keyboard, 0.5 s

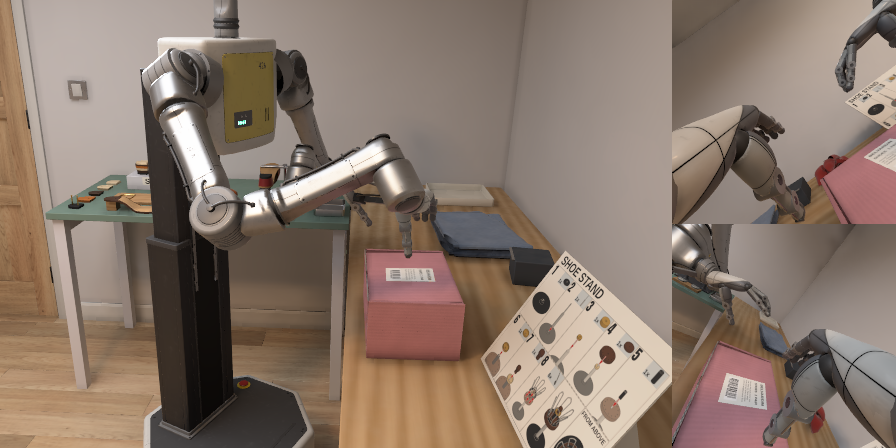R 178 420 1168, 15 93 35, 37 -38 85, 104, tips 9 -10 133, 25 111 135, 6 112 135, -11 113 131. L 132 439 1418, 77 62 -12, -61 78 13, 104, tips 9 10 133, 25 -112 135, 7 -113 136, -11 -113 132. Base. Camera 693, 1 33 95, 100 -2 0

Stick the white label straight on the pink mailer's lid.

esc
